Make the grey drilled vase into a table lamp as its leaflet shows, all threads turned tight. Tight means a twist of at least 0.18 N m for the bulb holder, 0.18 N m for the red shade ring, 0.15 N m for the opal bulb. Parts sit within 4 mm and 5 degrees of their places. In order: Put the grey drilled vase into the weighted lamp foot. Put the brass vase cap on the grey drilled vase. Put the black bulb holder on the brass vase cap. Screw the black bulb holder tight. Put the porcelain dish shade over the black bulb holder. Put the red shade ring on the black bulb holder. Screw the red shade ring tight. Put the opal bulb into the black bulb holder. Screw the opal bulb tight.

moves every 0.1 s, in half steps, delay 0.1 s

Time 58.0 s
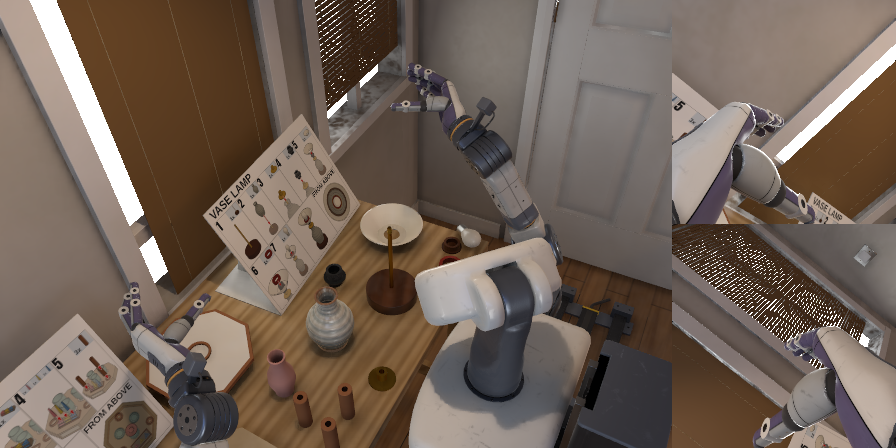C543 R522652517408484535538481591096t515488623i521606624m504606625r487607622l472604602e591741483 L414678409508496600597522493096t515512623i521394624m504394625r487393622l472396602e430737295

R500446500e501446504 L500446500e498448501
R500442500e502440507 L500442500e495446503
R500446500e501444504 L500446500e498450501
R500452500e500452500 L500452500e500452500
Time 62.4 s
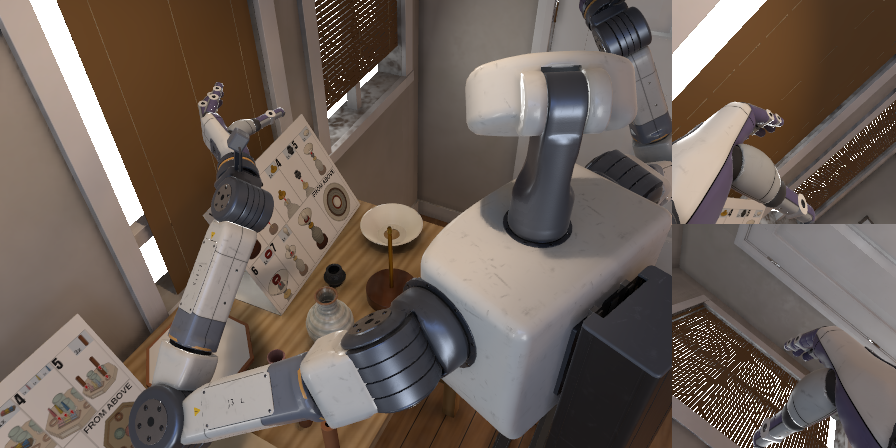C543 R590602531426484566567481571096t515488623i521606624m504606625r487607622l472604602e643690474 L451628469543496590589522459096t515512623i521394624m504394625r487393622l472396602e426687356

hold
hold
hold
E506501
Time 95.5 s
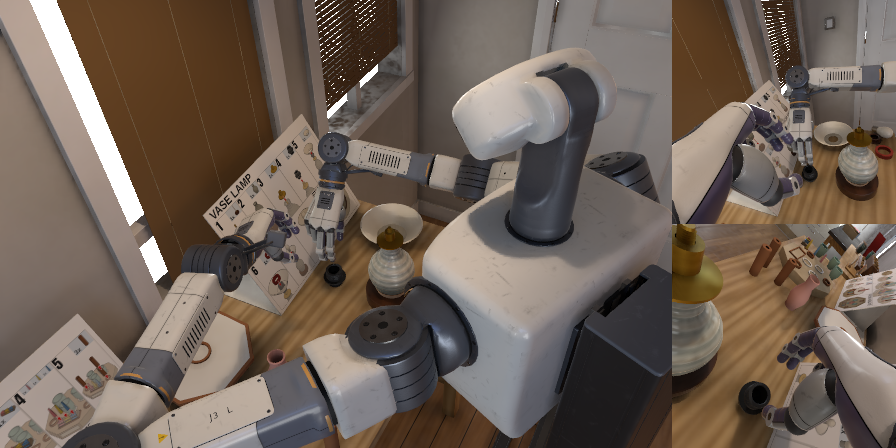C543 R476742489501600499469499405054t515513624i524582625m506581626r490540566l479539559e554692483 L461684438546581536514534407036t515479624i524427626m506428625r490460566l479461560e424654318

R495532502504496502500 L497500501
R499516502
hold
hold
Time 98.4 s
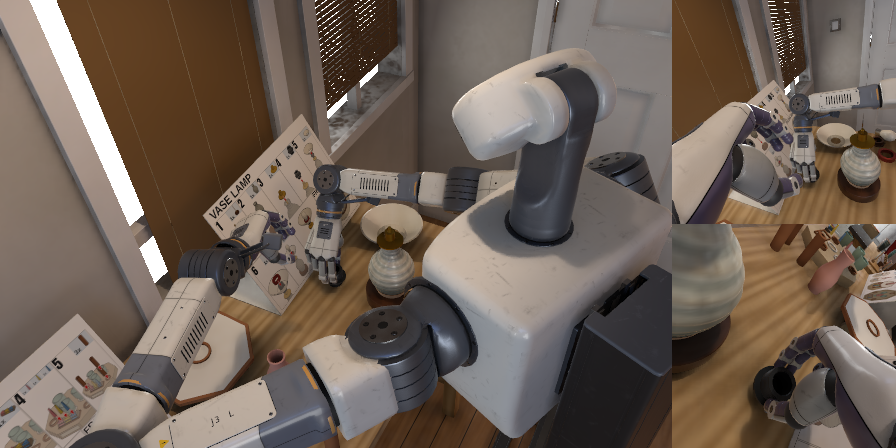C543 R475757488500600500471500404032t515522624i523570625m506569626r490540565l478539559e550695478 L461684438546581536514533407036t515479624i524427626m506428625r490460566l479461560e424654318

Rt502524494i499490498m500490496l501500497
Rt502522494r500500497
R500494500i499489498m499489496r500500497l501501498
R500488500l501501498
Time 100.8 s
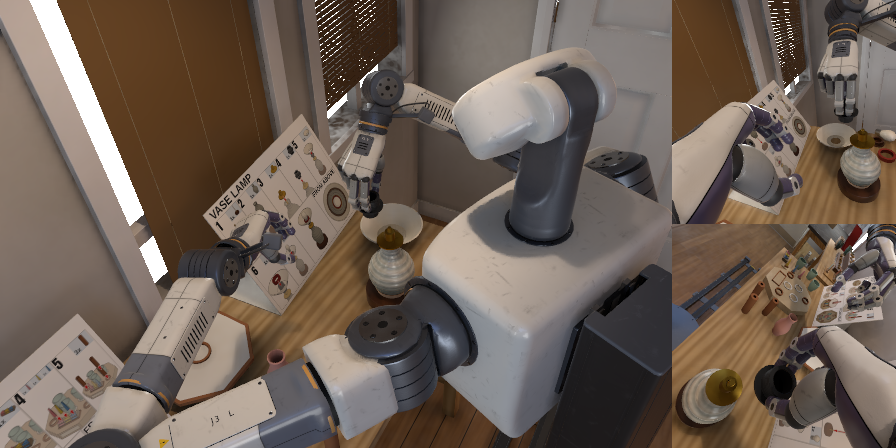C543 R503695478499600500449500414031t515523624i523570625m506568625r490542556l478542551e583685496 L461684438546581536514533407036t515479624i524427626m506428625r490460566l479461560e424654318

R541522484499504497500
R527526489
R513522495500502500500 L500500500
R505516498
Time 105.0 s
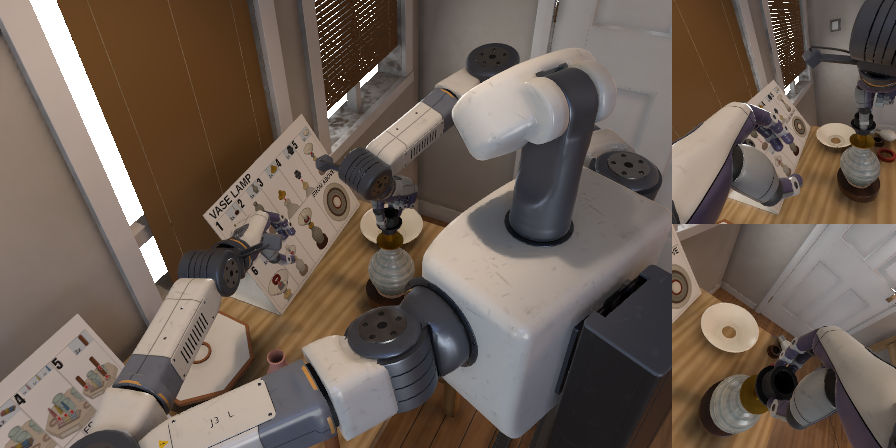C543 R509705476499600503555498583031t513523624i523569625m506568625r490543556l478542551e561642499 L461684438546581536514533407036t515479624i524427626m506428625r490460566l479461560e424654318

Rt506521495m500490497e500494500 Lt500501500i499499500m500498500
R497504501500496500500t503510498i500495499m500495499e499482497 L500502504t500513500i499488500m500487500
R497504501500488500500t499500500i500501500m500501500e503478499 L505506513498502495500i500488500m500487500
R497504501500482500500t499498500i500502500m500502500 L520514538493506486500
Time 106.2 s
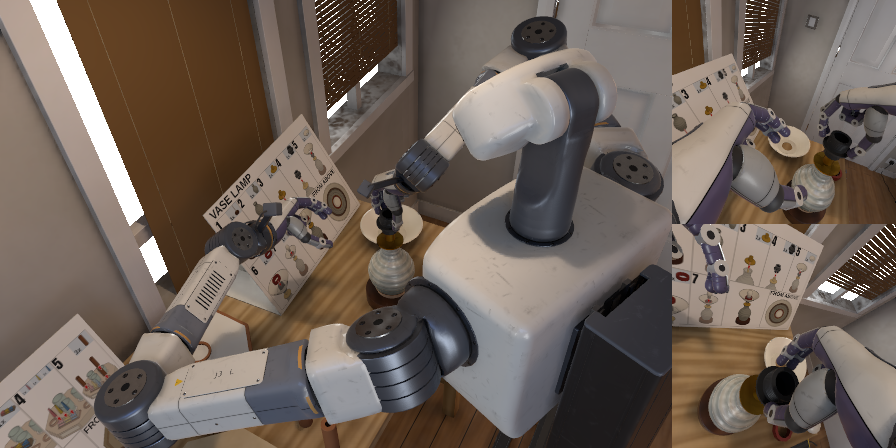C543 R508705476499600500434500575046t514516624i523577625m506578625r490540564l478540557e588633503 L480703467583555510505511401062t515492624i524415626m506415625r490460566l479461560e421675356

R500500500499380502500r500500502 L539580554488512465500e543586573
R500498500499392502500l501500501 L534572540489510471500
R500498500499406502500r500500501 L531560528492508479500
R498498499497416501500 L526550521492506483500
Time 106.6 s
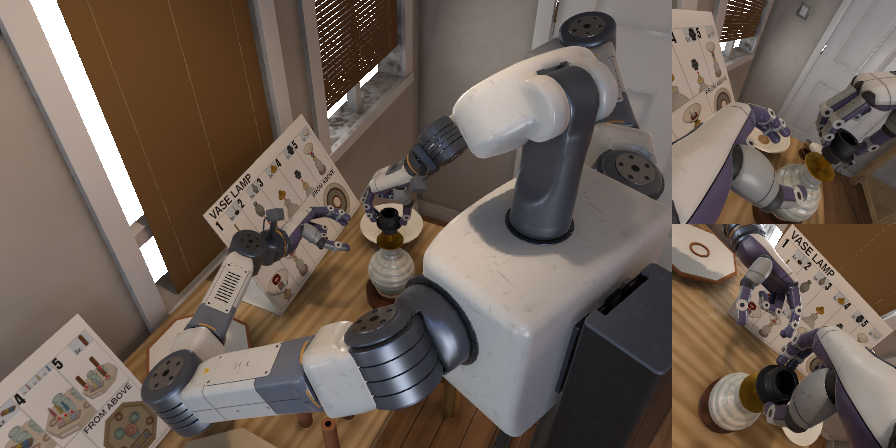C543 R509705476500600499403500524046t515516624i523577625m506578625r490540566l479540558e606633502 L486714474592540502500504400062t515492624i524415626m506415625r490460566l479461560e429689368

R497498501497422501500l500499501 L526544515493506486500
R496498503499426502500 L525536512496504489500
R498498504499430502500e502534505 L527530508497502492500
R499498502500428500500e497568512 L526526506498502495500
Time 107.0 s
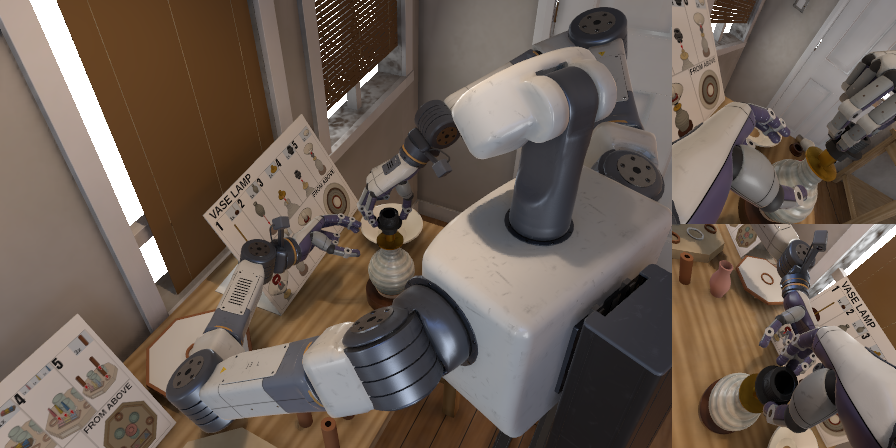C543 R508705476500600499403500475046t515516624i523577625m506578625r490540566l478539559e608633502 L491721476594533498497501400062t515492624i524415626m506415625r490460566l479461560e434695373

R501500498500418500500e489592515 L532524502497502496500
R501500498499404502500 L538520500
R501502498499394502500 L542518500
R498500499500384500500 L547516498
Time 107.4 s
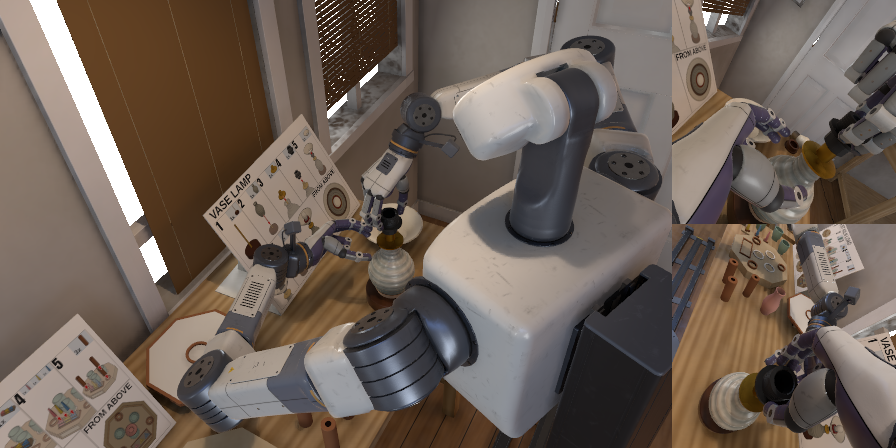C543 R509705476501600499439500421046t515516624i523577625m506578625r490540566l478539559e603647504 L499725477595531497496500400062t515492624i524415626m506415625r490460566l479461560e436699374

R498500499500374500500 L548516496e510508507
R498500499500370500500 L544516496e508506506
R500500500500372500500 L532510497e506504505
R501500498502372501500e387488487 L525508499e507506503
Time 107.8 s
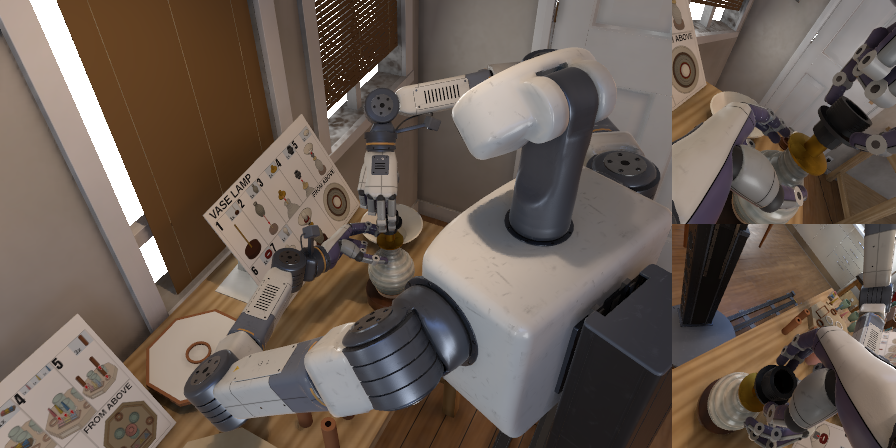C543 R509705476500600499517499401046t515516624i523577625m506578625r490540566l478539559e583650504 L506728476595531497496500400062t515492624i524415626m506415625r490460566l479461560e438700376

R502500501502370501500 L513504500e504504502
R502500501503370499500e403470476 Le502502501
R499500502503370499500e406438469
R499498502504372500500e420410464
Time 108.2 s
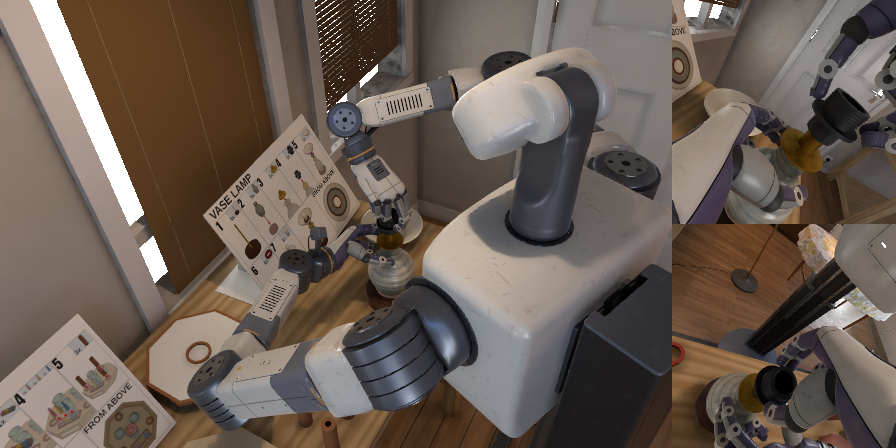C543 R509705475500600499578499438046t515516624i523577625m506578625r490540566l478539559e565645500 L508728476595531497496500400062t515492624i524415626m506415625r490460566l479461560e439701376

R501498503503396499500e438416467
R502500501503440499500
R501500503
hold
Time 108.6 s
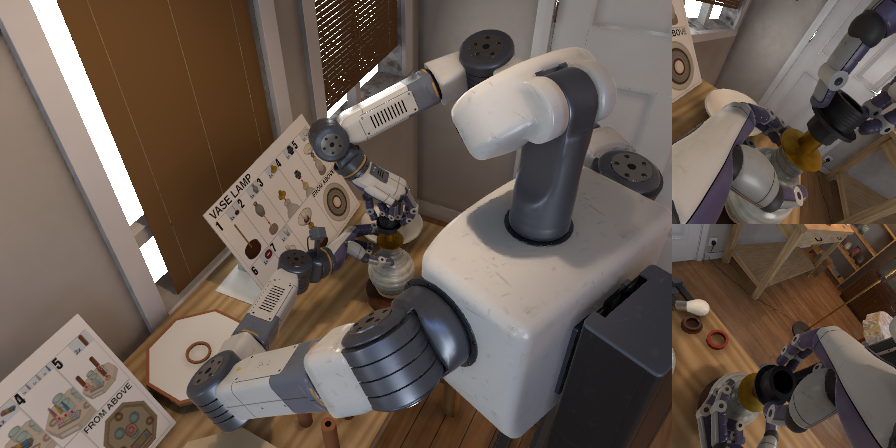C543 R509704476500600500598500481046t515516624i523577625m506578625r490540566l478539559e557635496 L507728476595531497496500400062t515492624i524415626m506415625r490460566l479461560e439701376

hold
R500500500500506500500t500506500i500494500m500495500 Lt500493500i500505500m500506500
R499500497500512500500t500512500i500488500m500489500 Lt500486500i500511500m500512500
R500500500500518500500m500488500 Li500511500m500512500
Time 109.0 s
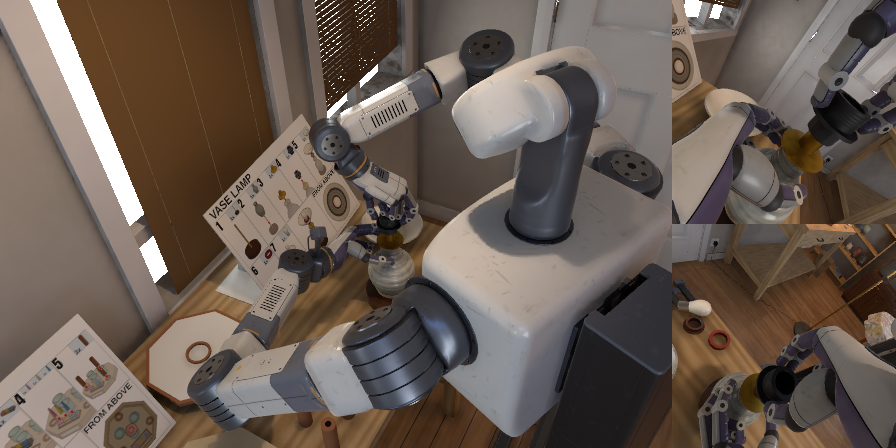C543 R509704476500600500597500478036t515521624i523572625m506573625r490540566l478539559e558635496 L507728476595531497496500400050t515486624i524420626m506421625r490460566l479461560e439701376

R500500500500528500500t500502500i500499500m500499500e507502503 Lt500489500i500513500m500512500
R499502502500560500500t501511497i499497498m500498498r500500498l501500498 Lt500499501i500506500m500499500
R500502500500596500500t503520494i499493497m500494496r500500497e542506518 L500500500t500501500m500502500
R500502500500620500500t502515496i499494498m500494498l501501497 Lt501491498i499504499m500506498r500500499l500500499
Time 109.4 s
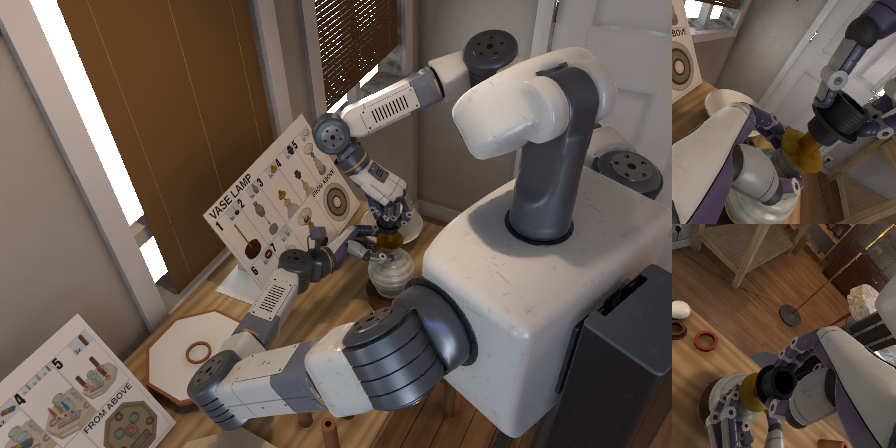C543 R509705476500600501578500437031t515524624i524571625m506571624r490540564l479539558e562636498 L507728476595531497496500400040t515482625i524429626m506425626r490460566l479461560e439701376

R503500499500628500500t502516496i499492498m500493498r500500497e583502526 Lt502482496i499509498m500511497r500500497l500500497
R501500498499628502500t502517496i499490498m500492498r500500497l501500498 Lt502475494i498512497m499513496
R501500498499628502500t503520494i499490498m500491497r500500497l500500498e608492520 Lt502476494r500500497l501500497
R501500498499628502500r500500497l500500498 Lt502475494i498513497m499514496r500500497l501499498
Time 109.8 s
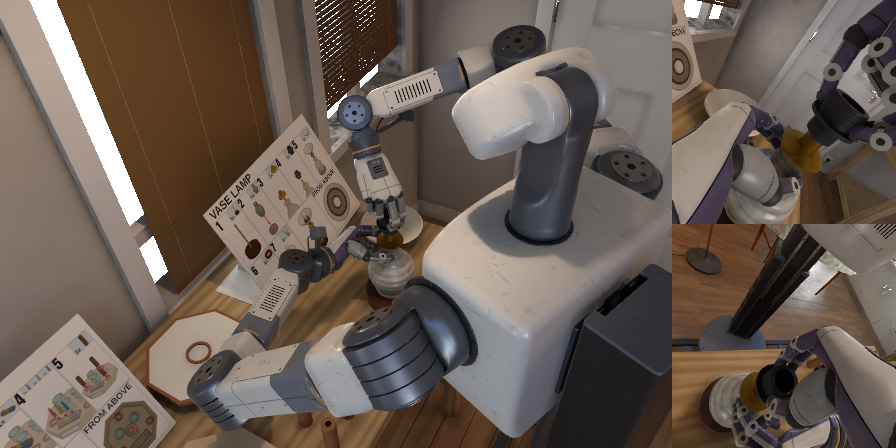C543 R509705476500600501506501400031t515524624i524570625m506570624r490540561l479540555e578636503 L508728476595531497496500400036t514480624i523430626m506427625r490460563l479461556e438701376

R500500500500628500500t503523493i498488497m499490497l500500498e608478505 Ll501499498
R498502499500628500500r500501497l500501498e604468496 Lr500500497l500500498
R498500499499624502500
R498500499499614502500t502519495i498489498m500492498r500501498l500501498e565438480 Lt503474493r500499497l500500498
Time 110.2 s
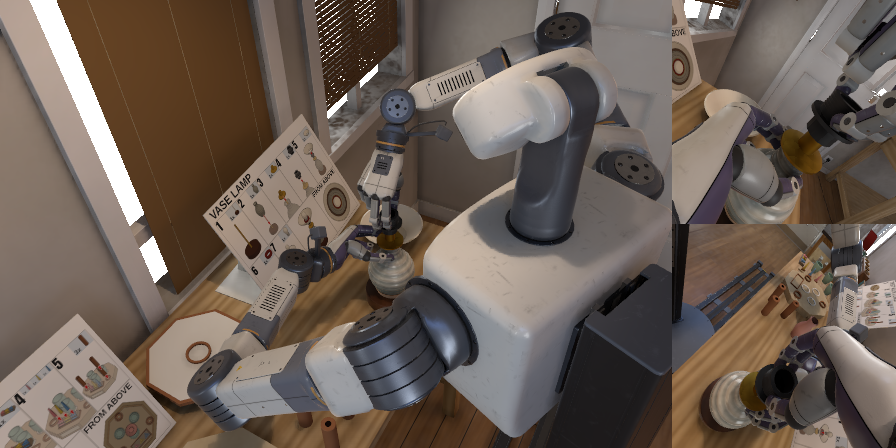C543 R509705476501600500438501421031t516524624i524570625m505570624r490541558l479541553e597631503 L508728476595531497496500400036t514480624i523431626m506427626r490460560l479460554e438701376

R498500499499602502500t502522494m500491497r500501499
R496502498502588501500t502523493i498488497r500501499l500501499e490384460
R496502498502568501500 Lr500499498l500499498
R497500501500548500500r499501499e458406458
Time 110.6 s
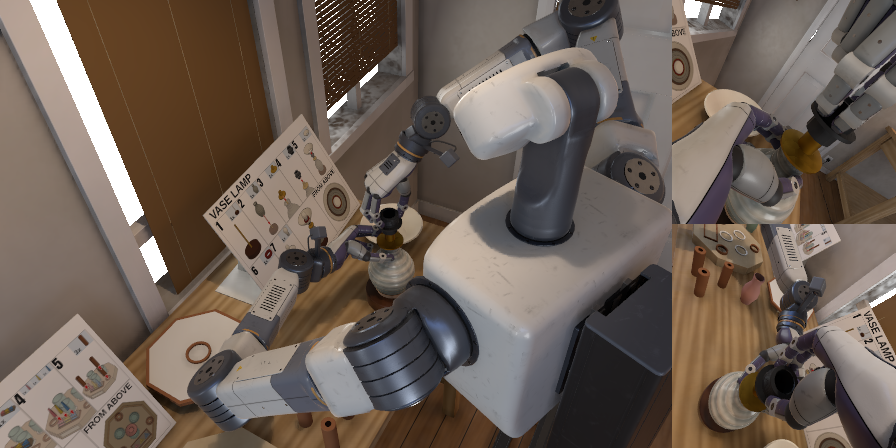C543 R509705476500600500405500468031t515524624i523569625m505569624r490542557l478542551e599613496 L508728476595532497496500400036t514480624i523431626m506427625r490459558l478460552e438701376

R497500501500538500500e473446472
R497502501500534500500e486476487 Lt503475493i499513496r500499499l500499499
R498502499500532500500
R498502499500532500500
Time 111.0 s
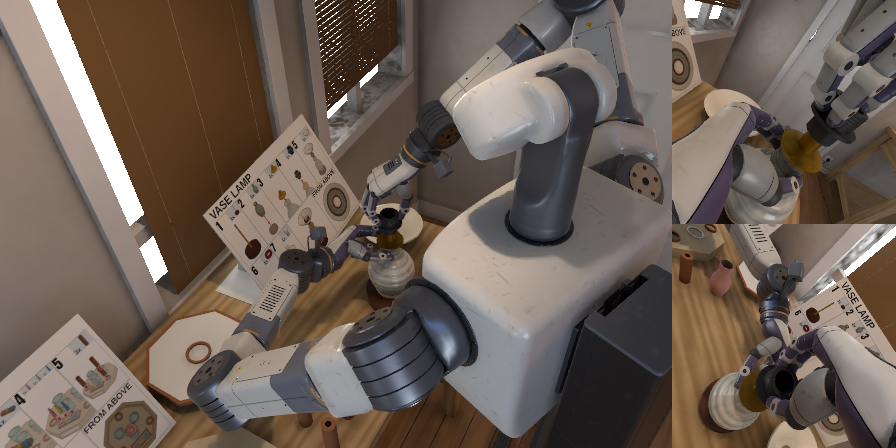C543 R509705476500600499400500493031t514524624i523569625m505570624r490542556l478542551e596605492 L508728476595531497496500400036t514480624i523431626m507427626r490458556l478458551e438701376

R496502500501534498500e526550525
R497502501501554498500e534588540
R497502501501580498500e519602544
R498502504502604501500t506524493r500501500
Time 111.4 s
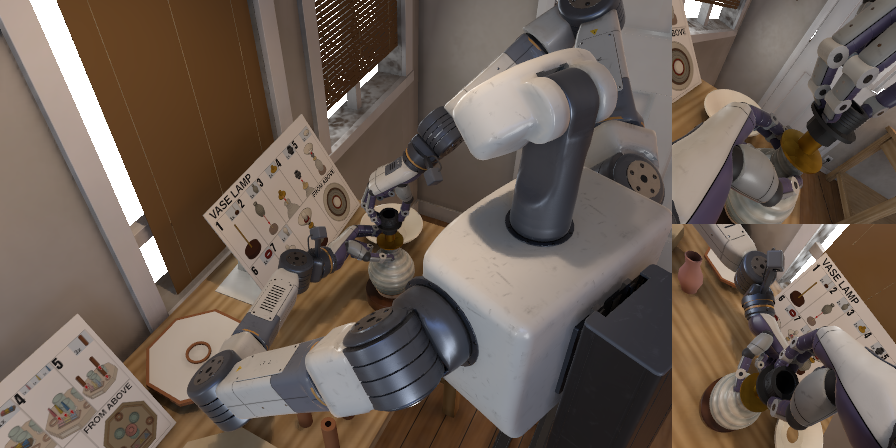C543 R509705476501600499403501523030t513524624i523569625m505570624r490542556l478542551e600618498 L508728476595532497496500400036t514480624i524431625m507427626r490458556l478458551e438701376

R498500504502618501500
R496500503503626499500e385510505
R496502503501628498500
R496502503503630499500e358498482
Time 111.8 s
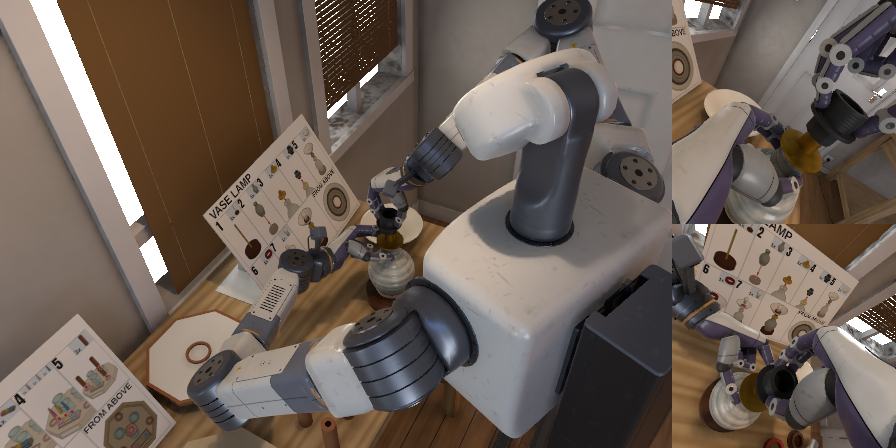C543 R509705476500600499447501585031t515524624i523569625m505569624r490543556l478542551e584623500 L508728476595532497496500400036t514479624i524431625m507427626r490458556l478458551e438701376

R498502504501630498500e371500474
R498500504502630496500e382500469
R498500504502630496500
R499500502502612496500e428508475
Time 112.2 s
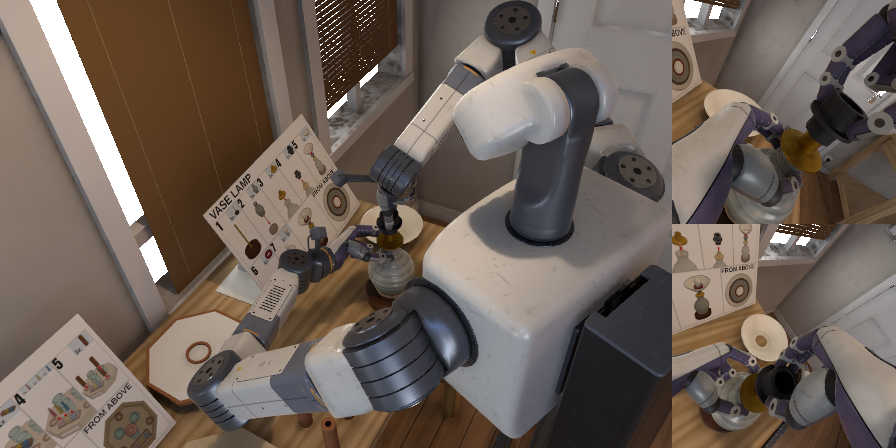C543 R509705476499600500527501596031t515523624i523569625m505569624r490543556l478542551e563623496 L508728476595531497496500400036t514479624i524431625m507427626r490458556l478458551e439701376

R499500502501570498500
hold
R501500503499506497500
hold
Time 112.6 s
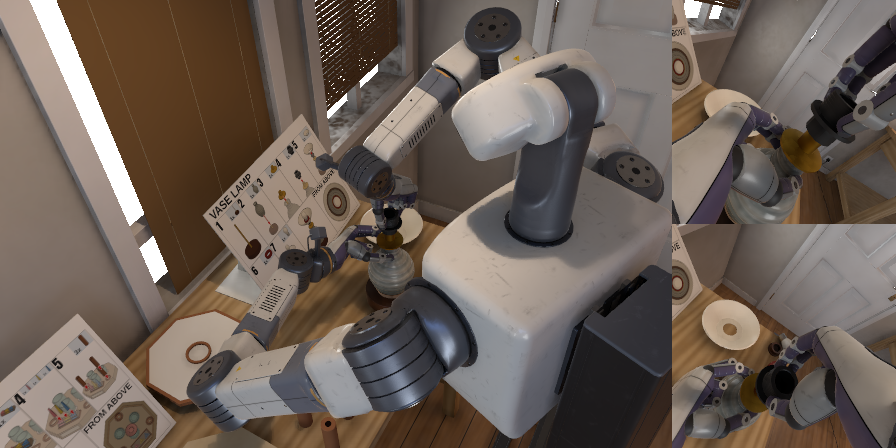C543 R509705476499600500555500584031t515524624i523569625m505569624r490543556l478542551e558624493 L508728476595531497496500400036t514479624i524431625m507427626r490458556l478458551e438701376

R499500502
Rt503521495i499490498m501493498
R499500502501496498500t501509498i500496499m500497499
R499500502500490500500t500499500i500501500m500501500
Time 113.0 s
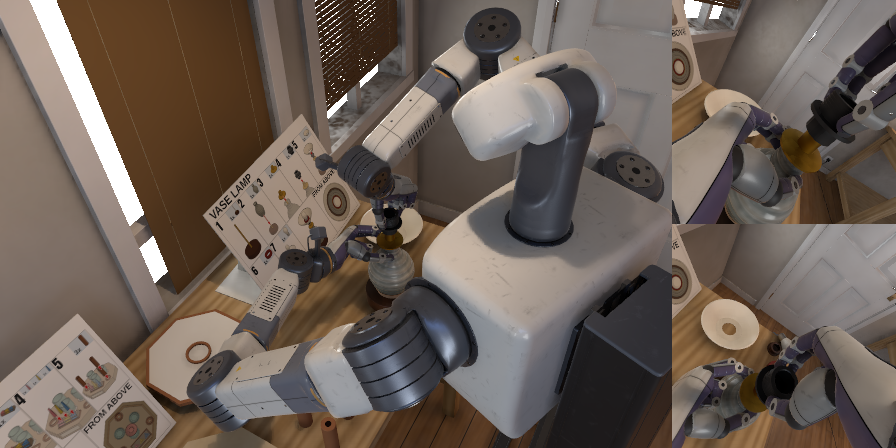C543 R509705476500600500554500584032t515523624i524569625m505570624r490543556l478542551e558624493 L508728476595531497496500400036t514479624i524431625m507427626r490458556l478458551e438701376

R499500502500484500500t500497500i500503500m500503500
R499500502498478499500t500496500i500505500m500505500
R500502500499448497500t500495500i500506500m500507500r500499502l501498502e523488507
R500500500498410499500t500495500m500504500r501497504l501497503
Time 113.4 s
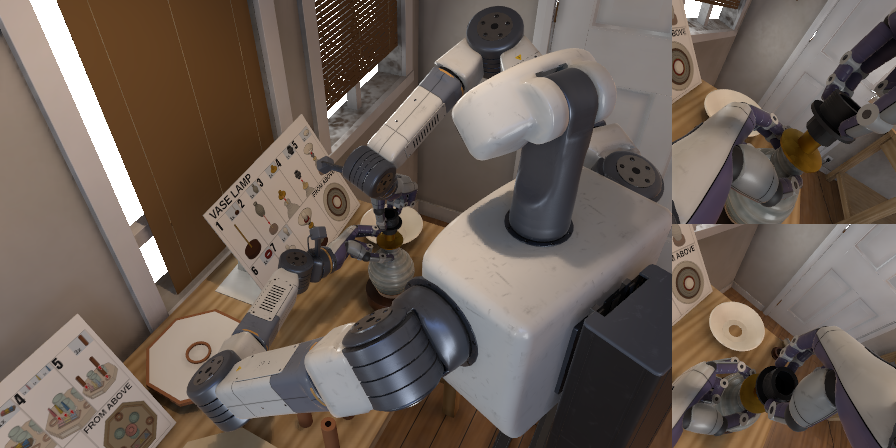C543 R508705476500600500540500592041t515518624i524574625m505575624r490543557l478541551e560623494 L507728476595531497496500400036t514479624i524431625m507427626r490458556l478458551e438701376

R501500498500384500500t500497500r500498506l500498505e576476518
R503498499500374500500r500499503l500499504
R501498498500372500500t500501500i500501500m501501500r500500502e614488521
R500498500499372502500m501501501r500500502l501500502
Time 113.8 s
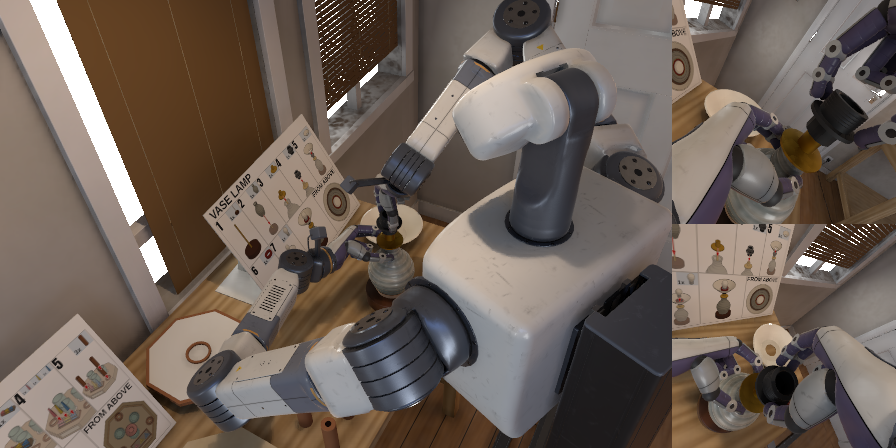C543 R509705476501600500454501589046t515516624i524577625m506577625r490540562l478539557e577620498 L507728476595531497496500400036t514479624i524431625m507427626r490458556l478458551e438701376

R500498500499372502500e634504512
R501500498499372502500r500500502l501500502
R500498500499388502500r500500502l500500502e589492493
R499498502499410502500r500500502
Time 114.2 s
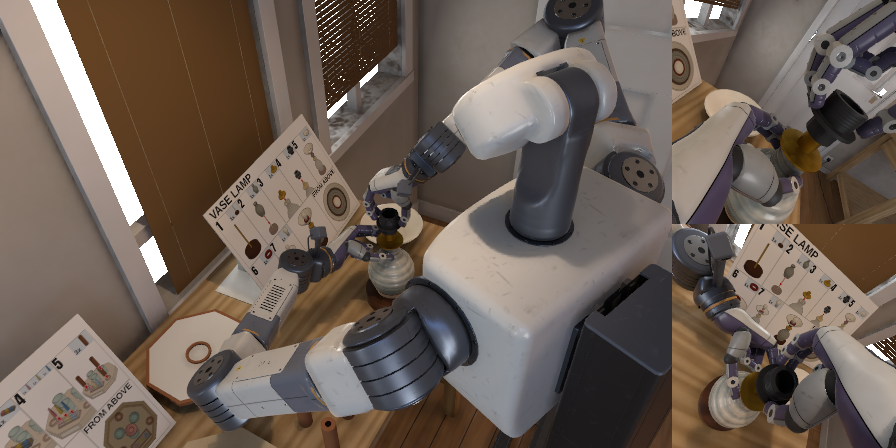C543 R509705476501600500405501532046t515517624i524577625m506578625r490540565l479539559e598620499 L508728476595532497496500400036t514480624i524431625m507427626r490458556l478458551e438701376

R497498501499424502500e516456481
R498500499497432501500r500500501
R499498502499442502500e487456481
R498498504499450502500e504504500
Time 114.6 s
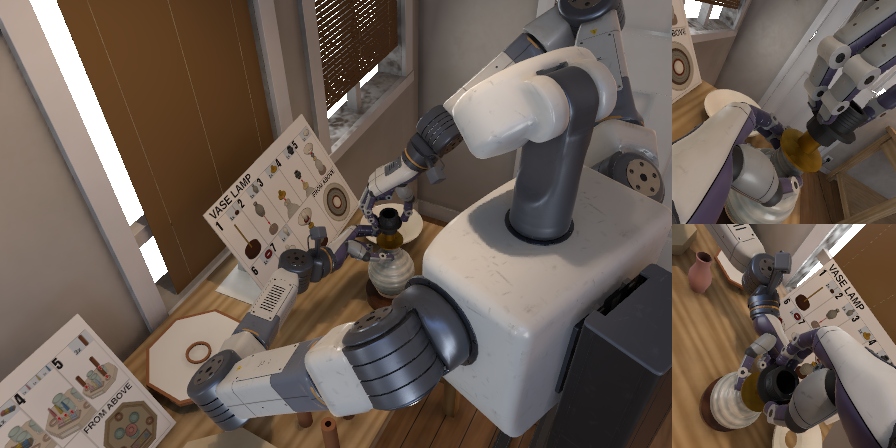C543 R509705476501600500400501490046t515517624i524577625m506578625r490540566l479539560e599611495 L507728476595531497496500400036t514479624i524431625m507427626r490458556l478458551e439701376

R496498503501454503500
R499500502499452502500e534586531
R500500500500452500500e531596532
R503500499500438500500e519614531
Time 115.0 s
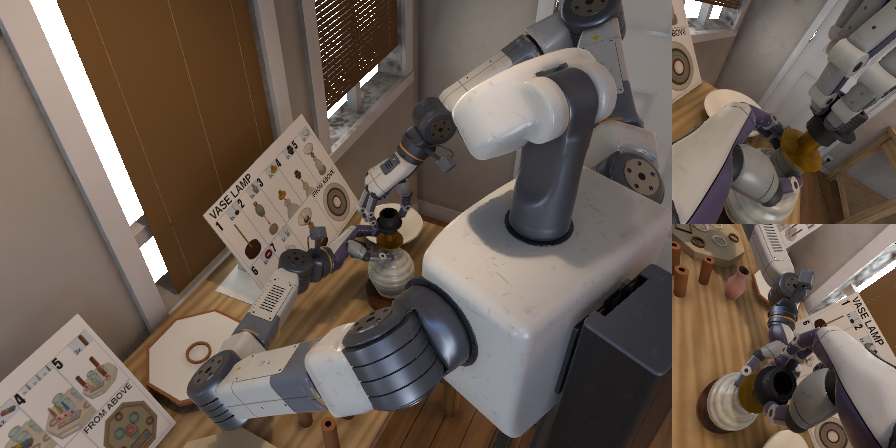C543 R508705476500600500406500465046t515517624i524577625m506578625r490540566l479539560e604623500 L507728476595531497496500400036t514480624i524431625m507427626r490458556l478458551e438701376

R501500498500418500500e498620528
R502500501500398500500
R499500502500386500500
R498500499500378500500
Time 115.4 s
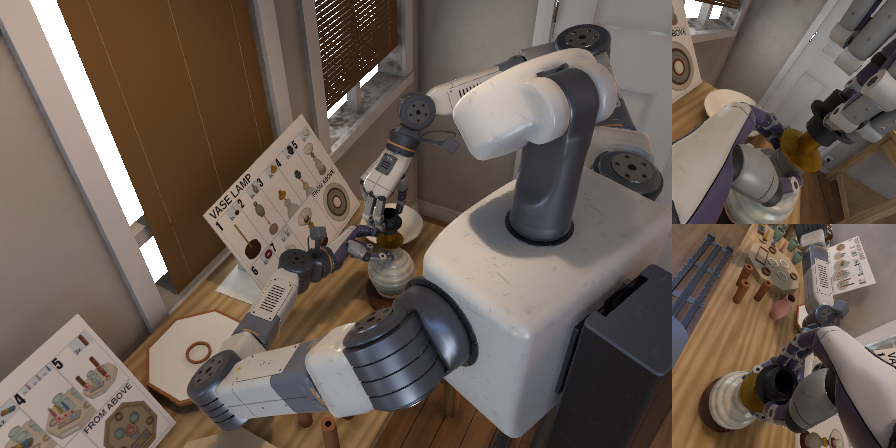C543 R509705476500600500451501413046t515517624i524577625m506578625r490540566l479539560e599642504 L507728476595532497496500400036t514480624i524431625m507427626r490458556l478458551e438701376

R499500497498372499500 Li499512497
R501500498498370499500e383514496
R500500500500370500500e386500488
R500500500502370501500e390484481
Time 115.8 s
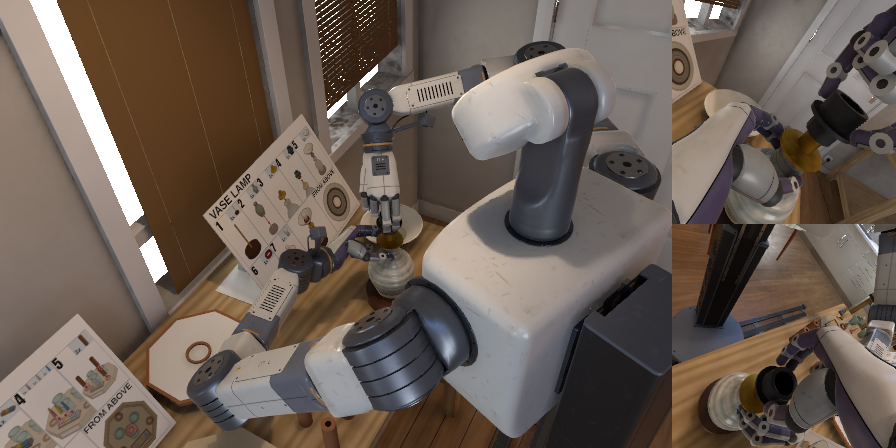C543 R509704476499600499531499405046t515517624i524577625m506578625r490540566l479539560e580646504 L507728476595531497496500400036t514480624i524431625m507427626r490458556l478458551e438701376

R500500500503372499500e397478476
R499500502503372499500e407468472
R499500502504372500500e416448467
R498500504504384500500e434436467
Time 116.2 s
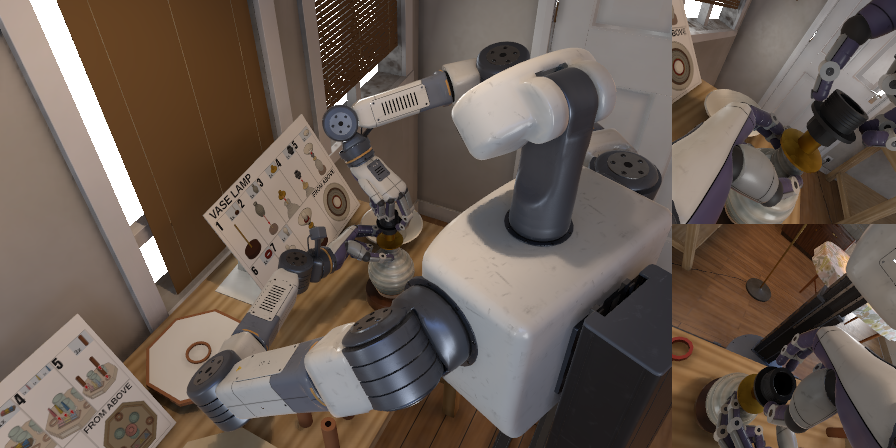C543 R509705476499600498586500449046t515517624i524577625m506578625r490540566l479539560e563641499 L507728476595531497496500400036t515480624i524431625m507427626r490458556l478458551e438701376

R499498502504424500500
hold
R501500503501494498500
hold
